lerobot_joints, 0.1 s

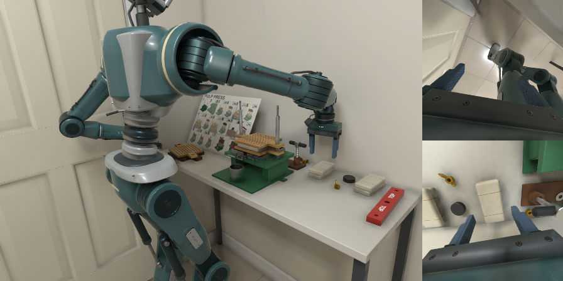R joints 66 40 -78 66 -106 79 -160, 551 -307 857, 0 -2 -100, -10 100 -1, 74. L joints -49 19 2 124 -159 76 -156, 119 270 716, -3 -11 -99, 29 -95 9, 110. Torso joints 453. Base. Camera -377 -803 1239, 59 75 -30, 77 -63 -7
{"right_j1.pos": 65.6, "right_j2.pos": 40.0, "right_j3.pos": -78.2, "right_j4.pos": 66.1, "right_j5.pos": -106.0, "right_j6.pos": 79.4, "right_j7.pos": -159.8, "right_grip.pos": 68, "left_j1.pos": -48.6, "left_j2.pos": 19.1, "left_j3.pos": 2.5, "left_j4.pos": 124.3, "left_j5.pos": -158.6, "left_j6.pos": 75.8, "left_j7.pos": -156.0, "left_grip.pos": 100, "t1.pos": 452.6, "forward.pos": 0.0, "left.pos": 0.0, "turn_left.pos": 0.0}

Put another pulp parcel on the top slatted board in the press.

{"right_j1.pos": 65.5, "right_j2.pos": 38.0, "right_j3.pos": -78.1, "right_j4.pos": 62.1, "right_j5.pos": -105.6, "right_j6.pos": 78.9, "right_j7.pos": -160.9, "right_grip.pos": 65, "left_j1.pos": -48.5, "left_j2.pos": 19.1, "left_j3.pos": 2.5, "left_j4.pos": 124.2, "left_j5.pos": -158.5, "left_j6.pos": 75.9, "left_j7.pos": -156.0, "left_grip.pos": 100, "t1.pos": 452.6, "forward.pos": -0.1, "left.pos": 0.0, "turn_left.pos": 0.0}
